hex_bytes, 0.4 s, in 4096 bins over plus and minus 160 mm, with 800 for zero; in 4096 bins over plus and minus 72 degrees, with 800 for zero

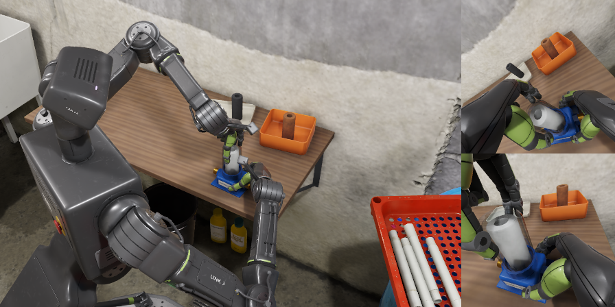R 18 1035 1039, -60 69 40, 54 -2 84, 63, tips 15 4 126, 24 83 126, 6 83 125, -10 43 56, -22 42 51. L -5 929 1051, 0 100 0, -34 0 -94, 66, tips 15 -6 124, 24 -87 125, 6 -87 126, -9 -40 66, -21 -38 58. Base. Camera 1063, -1 67 74, 100 1 0

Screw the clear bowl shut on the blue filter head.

7FD7FE7FD8008008007F28008008008008008008008008008008008008008008007FE7FE7F78057FF2D55038008008008008008008008008008008008007FE7F480A800800800
